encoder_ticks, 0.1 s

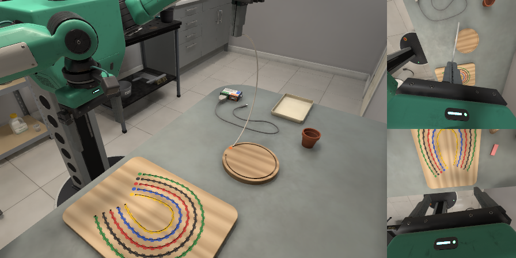R joints 105 61 -89 124 -76 97 -116, 457 -269 232, 0 0 -100, 0 -100 0, 110. L joints 119 19 -96 73 116 -102 120, 630 76 394, -1 0 -100, 91 -42 -1, 1. Torso joints 574. Base. Camera 859 -543 563, -40 70 -60, 87 50 0
3245,2740,1032,3458,1183,3155,729,110,3405,2266,961,2879,3365,885,3415,1,574,0,0,2048

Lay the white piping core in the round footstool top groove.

3245,2740,1032,3458,1183,3155,729,110,3404,2260,961,2872,3364,885,3414,0,574,0,0,2048
